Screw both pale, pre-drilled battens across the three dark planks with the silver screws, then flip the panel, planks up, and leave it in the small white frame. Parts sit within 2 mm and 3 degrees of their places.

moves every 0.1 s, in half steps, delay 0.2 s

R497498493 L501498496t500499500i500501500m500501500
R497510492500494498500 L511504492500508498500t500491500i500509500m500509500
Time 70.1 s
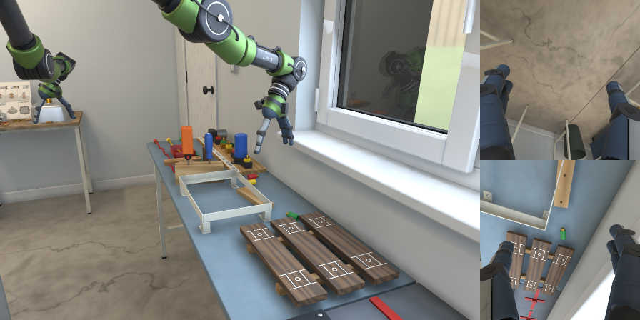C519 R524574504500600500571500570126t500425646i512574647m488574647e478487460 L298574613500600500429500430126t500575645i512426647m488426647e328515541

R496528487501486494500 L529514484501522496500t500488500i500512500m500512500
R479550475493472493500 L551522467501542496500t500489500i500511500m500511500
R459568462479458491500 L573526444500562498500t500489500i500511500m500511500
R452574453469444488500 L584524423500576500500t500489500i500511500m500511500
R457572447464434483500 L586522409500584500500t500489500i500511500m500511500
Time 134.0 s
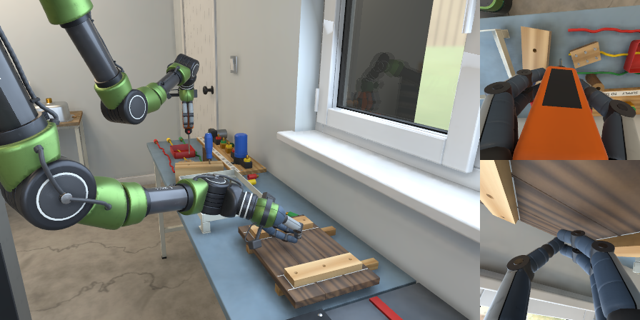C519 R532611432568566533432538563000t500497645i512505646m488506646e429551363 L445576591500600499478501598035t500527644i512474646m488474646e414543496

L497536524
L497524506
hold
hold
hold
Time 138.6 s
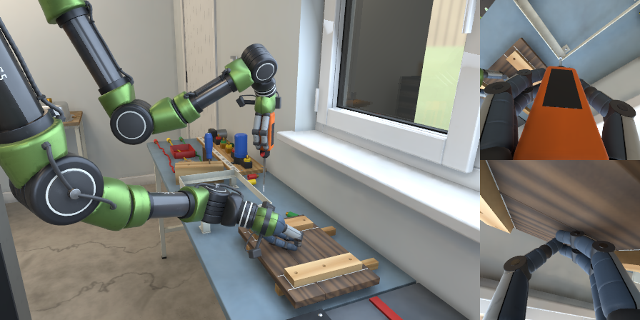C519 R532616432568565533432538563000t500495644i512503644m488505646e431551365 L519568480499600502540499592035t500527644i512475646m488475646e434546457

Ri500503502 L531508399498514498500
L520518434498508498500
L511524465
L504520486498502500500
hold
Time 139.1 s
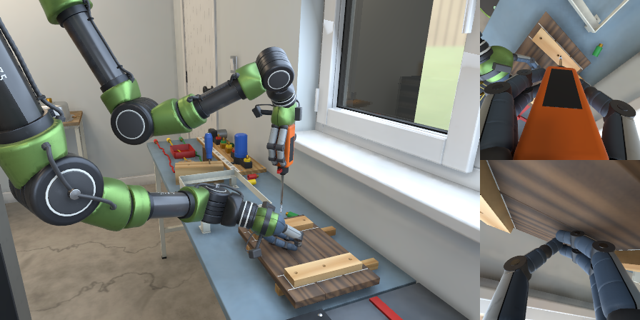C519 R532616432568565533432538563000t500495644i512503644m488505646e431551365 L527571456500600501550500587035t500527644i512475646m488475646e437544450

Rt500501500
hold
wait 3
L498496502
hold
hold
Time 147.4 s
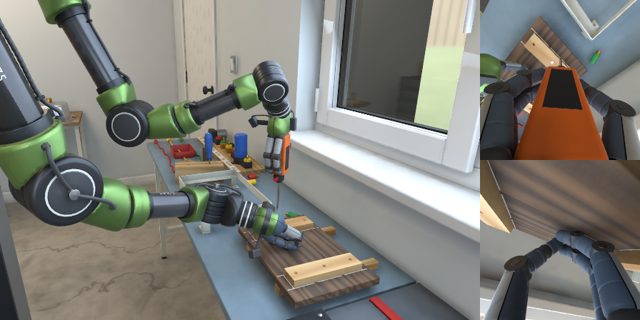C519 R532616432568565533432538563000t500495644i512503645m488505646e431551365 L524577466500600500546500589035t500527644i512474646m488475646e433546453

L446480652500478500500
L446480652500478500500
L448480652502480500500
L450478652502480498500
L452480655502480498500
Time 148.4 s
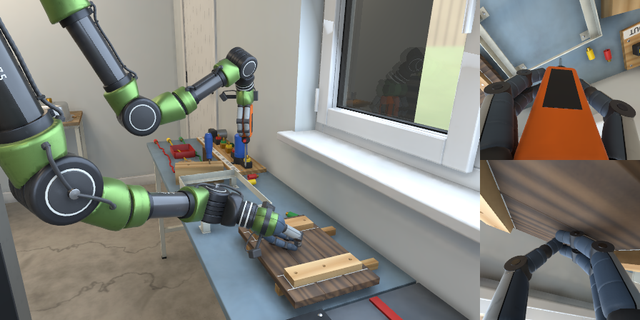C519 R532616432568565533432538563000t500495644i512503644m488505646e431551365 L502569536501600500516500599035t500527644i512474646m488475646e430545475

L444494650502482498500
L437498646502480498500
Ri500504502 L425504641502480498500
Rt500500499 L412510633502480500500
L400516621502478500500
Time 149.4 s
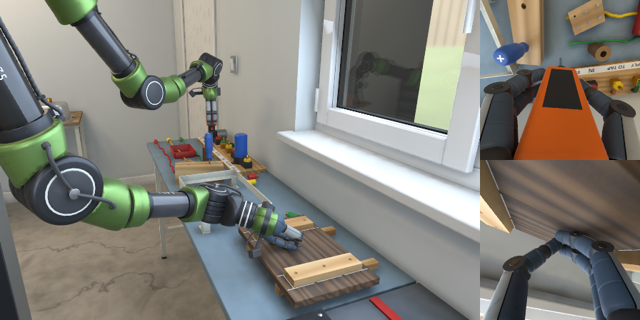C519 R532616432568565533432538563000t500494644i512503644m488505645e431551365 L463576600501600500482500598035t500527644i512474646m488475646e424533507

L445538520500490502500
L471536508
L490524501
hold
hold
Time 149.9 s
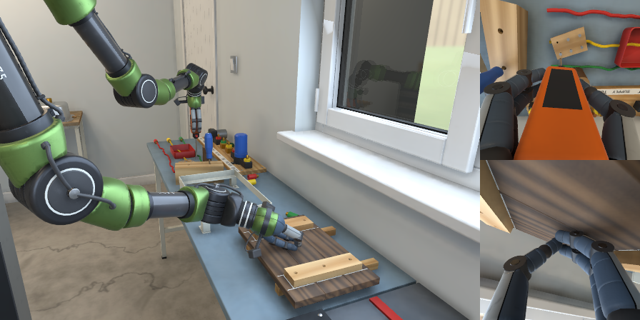C519 R532616432568565533432538563000t500495644i512503644m488505645e431551365 L450585605500600500475500597035t500527644i512474646m488475646e420533509

hold
hold
hold
L499494496
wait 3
L497504495
L495512495500500498500
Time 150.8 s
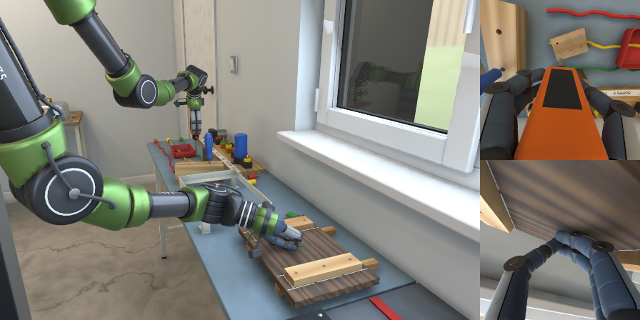C519 R532616432568565533432538563000t500495644i512503644m488505645e431551365 L450585605500600500475500597035t500527644i512474646m488475646e419533509

L493518495
L494518497
L498518498
L500516498
hold
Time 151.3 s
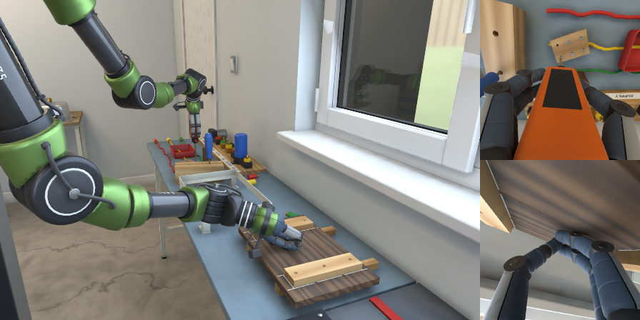C519 R532616432568565533432538563000t500495644i512503644m488505645e431551365 L450589605500600500475500597035t500527644i512474646m488475646e419534508

L499512496
Ri500504501
L499506496
L499490496
L499474496
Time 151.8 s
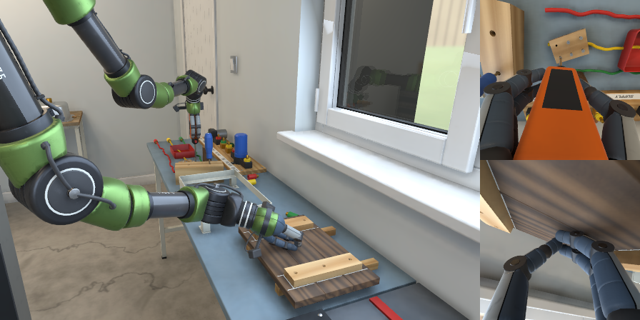C519 R532616432568565533432538563000t500495644i512503644m488505645e431550365 L450590605500600501475500597035t500527644i512474646m488475646e419534509

L498454498
L498442498
L499438496
L503442494
L522452489502504500500
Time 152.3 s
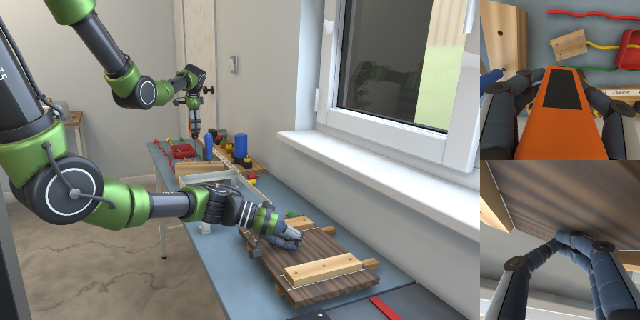C519 R532616432568565533432538563000t500495644i512503644m488505645e431551365 L450582605500600500475500597035t500527644i512474646m488475646e419534509

L546464478504508501500
L574472460508514501500
L597476443510518499500
L614480425510522499500
L620482412510524499500
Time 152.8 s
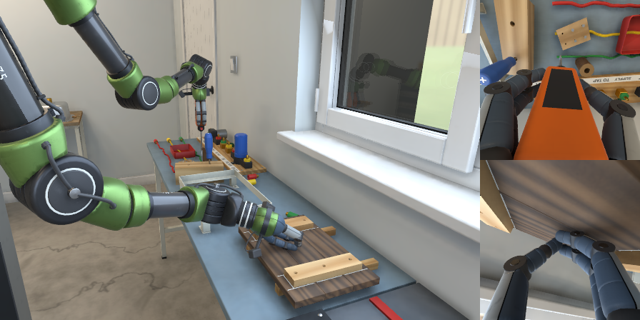C519 R532616432568565533432538563000t500495644i512503644m488505645e431551365 L459574601500600503481497598035t500527644i512474646m488475646e422534507

L618486398508526499500
L611486391508526497500
L602490381508526497500
L595490374507528497500
L585490369504528499500
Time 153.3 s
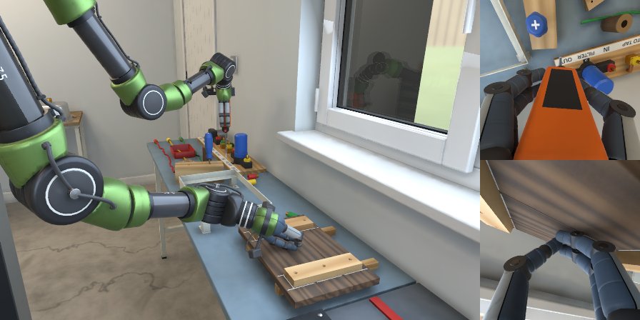C519 R532616432568565533432538563000t500495644i512503644m488505645e431551365 L486572580502599511500489599035t500527644i512474646m488475646e428539495

L576490363502528498500
L567492358500530498500
L559492355500532500500
L552492352498532500500
L546492349498532502500
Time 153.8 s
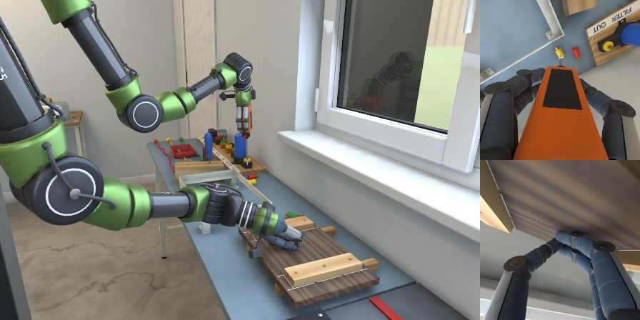C519 R532616432568565533432538563000t500495644i512503644m488505645e431551365 L506570546506599513525485596035t500527644i512474646m488475646e429545477

L542494348495534503500
L540494348495536503500
L540496348493536505500
L542496348493538505500
L544498349493538507500
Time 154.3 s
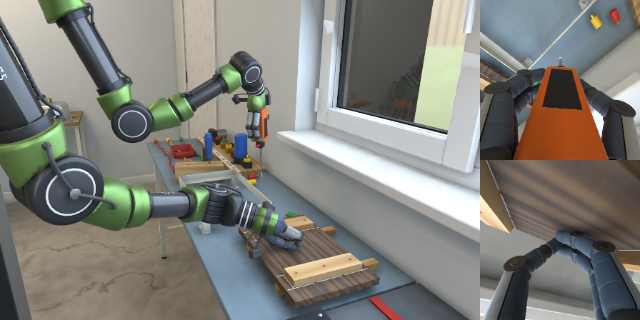C519 R532616432568565533432538563000t500495644i512503644m488505645e431551365 L516570512507599509550488586035t500527644i512474646m488475646e427548466

L546498351493538507500
L548498351495538507500
L550496352495538505500
L552496352495536505500
L550496352495534505500
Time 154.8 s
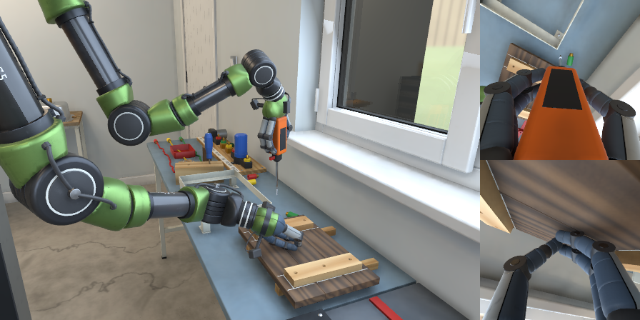C519 R532616432568565533432538563000t500495644i512503644m488505645e431551365 L527570477503600504574495567035t500527644i512474646m488475646e432546458

L550496350495534503500
L546496349497532504500
L544494351498532502500
L540494350498530502500
L533494351498528500500
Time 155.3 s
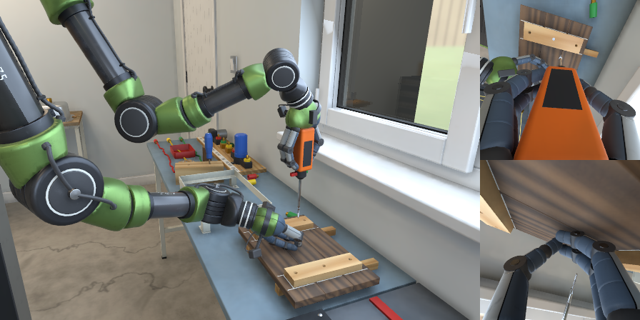C519 R532616432568565533432538563000t500495644i512503644m488505645e431551365 L537570447500600502588499548035t500527644i512474646m488475646e440543450

L529494357498526500500
L520498376498522500500
L514502401498518500500
Ri500503502 L507514436
L503522466498506498500
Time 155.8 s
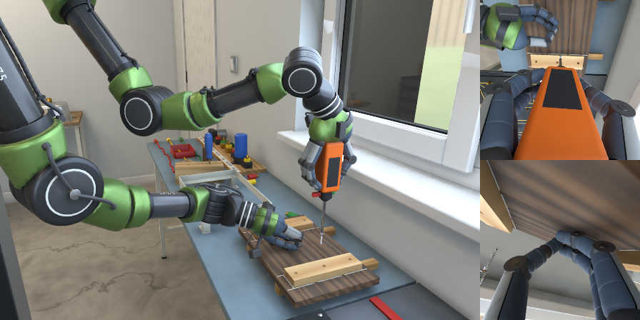C519 R533616432568565533432538563000t500495644i512503644m488505645e431551365 L545570413499600501596500528035t500527644i512474646m488475646e449534436

L500518488
hold
hold
hold
hold
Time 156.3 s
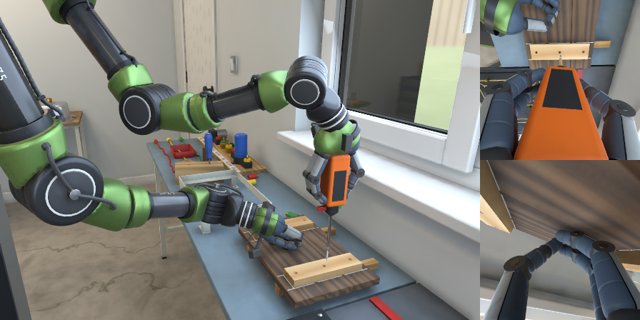C519 R532616432568565533432538563000t500495644i512503644m488505645e431551365 L546573408500600500597500525035t500527644i512474646m488475646e449534435

Rt500501500
L498496502
hold
L497498504
L498498502
hold
L498496500
hold
L496498501
L493504505
L491510507
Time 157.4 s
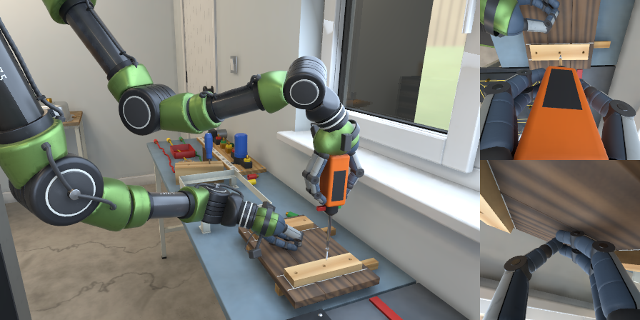C519 R532616432568565533432538563000t500495644i512503644m488505645e431551365 L545573409500600500597500525035t500527644i512474646m488475646e449534435

L493514505
L495514503
L498514502
L498512500
L498514500
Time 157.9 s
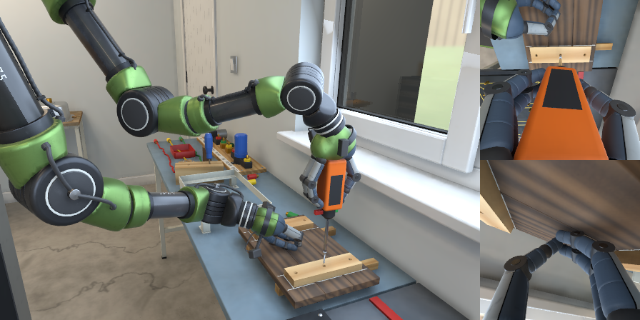C519 R532616432568565533432538563000t500495644i512503644m488505645e431551365 L544577410500600500597500525035t500527644i512474646m488475646e448535436

L498514500
L498514500
Ri500503502 L498512500
L498512500
L498512500
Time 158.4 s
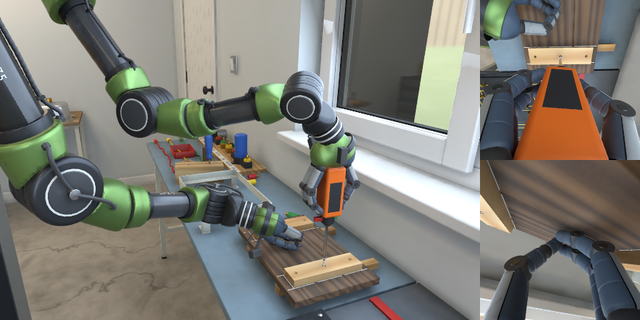C519 R532616432568565533432538563000t500495644i512503644m488505645e431551365 L544581410500600500597500525035t500527644i512474646m488475646e447536436

L498512500
L498512502
L497516504
L495518505
Rt500502500 L493520503
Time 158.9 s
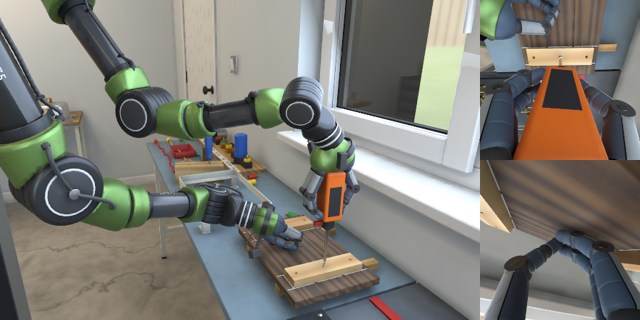C519 R532616432568565533432538563000t500495644i512503645m488505645e431550365 L545583410501600500597499525035t500527644i512474646m488475646e447536436

Ri500503501 L494522501500500502500
L494522499
L494522499
Rt500501499 L496522497
hold
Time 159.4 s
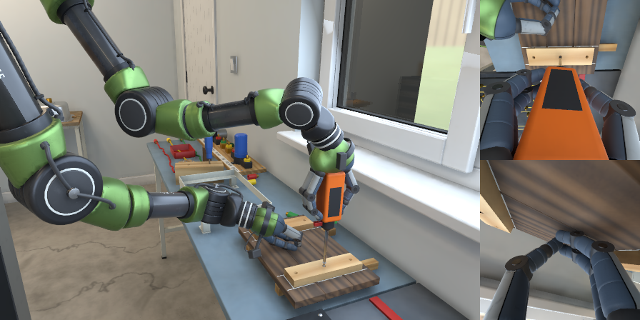C519 R532616432568565533432538563000t500495645i512503644m488505646e431550366 L545583409501600500597499525035t500527644i512474646m488475646e447536436

L498520498
L498520500
L500520502
L497520504
L497520506
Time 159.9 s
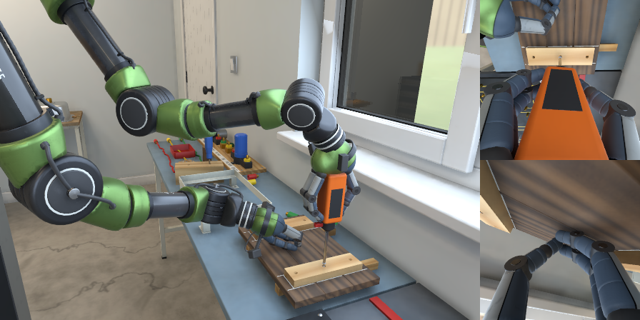C519 R532616432568565533432538563000t500495644i512503644m488505646e431550366 L545583409500600500597500526035t500526644i512474646m488474646e448535435

L495520505
L493520503
L492520501
hold
hold
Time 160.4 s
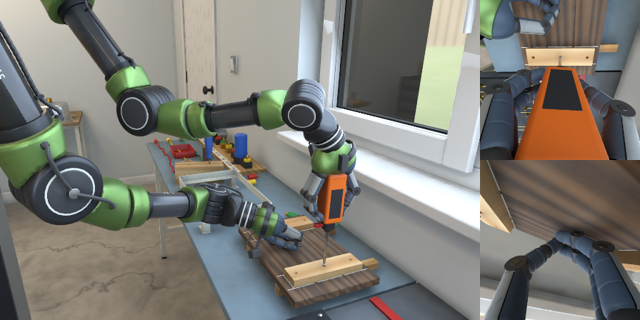C519 R532616432568565533432538563000t500495644i512503644m488505646e431550366 L545584410500600500597500526035t500526644i512474646m488474646e448535436

hold
hold
hold
hold
hold
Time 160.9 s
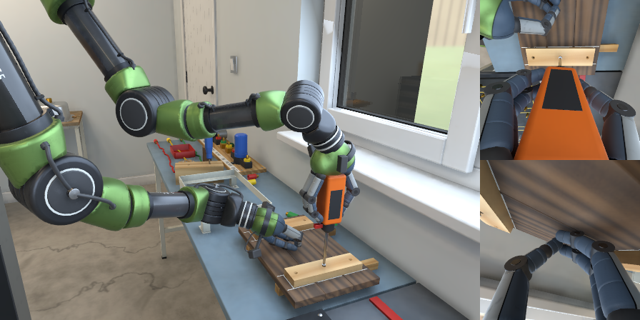C519 R532616432568565533432538563000t500495644i512503644m488505646e431550366 L545584409500600500597500526035t500527644i512474646m488474646e448536436

L496518501
L496520501
L496522501
hold
hold
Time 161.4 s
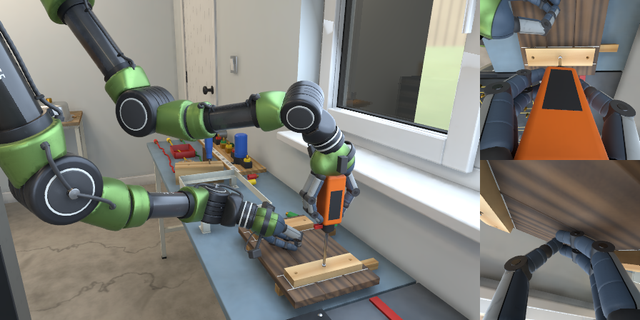C519 R532616432568565533432538563000t500495644i512503644m488505646e431550366 L545585409500600500597500526035t500526644i512474646m488474646e448536436

hold
L496522501
hold
L495522503
hold
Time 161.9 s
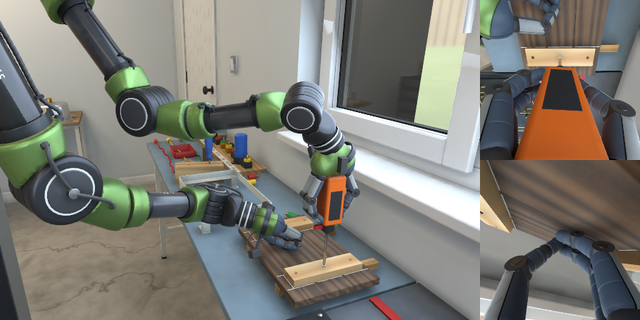C519 R532616432568565533432538563000t500495644i512503644m488505646e431550366 L545585409500600500597500526035t500526644i512474646m488474646e448535436

hold
L496522501
hold
L494522501
hold
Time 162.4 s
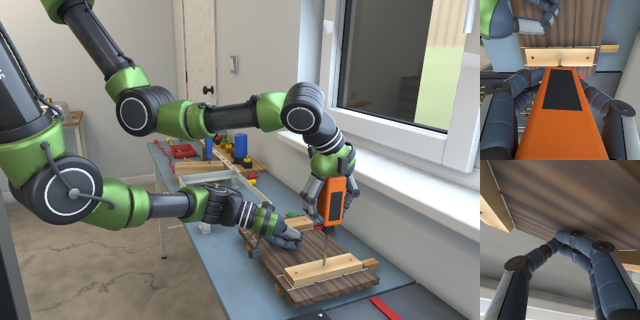C519 R532616432568565533432538563000t500495644i512503644m488505646e431550366 L545585409500600500597500526035t500526644i512474646m488474646e448535436

hold
hold
L496522501500502500500
hold
hold
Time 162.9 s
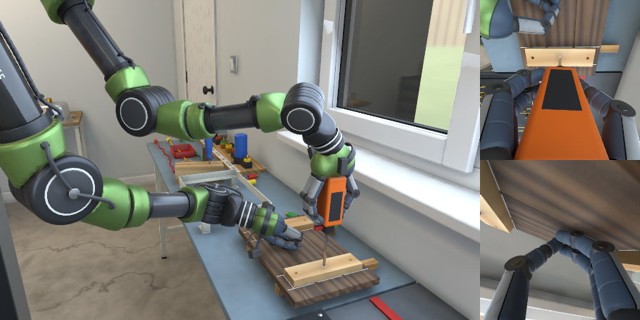C519 R532616432568565533432538563000t500495644i512503644m488505646e431550366 L545585409500600500596500526035t500526644i512474646m488475646e448535436

L493506503
L493492503
L496476501
L495462505
Rt500501500 L495460523500498500500
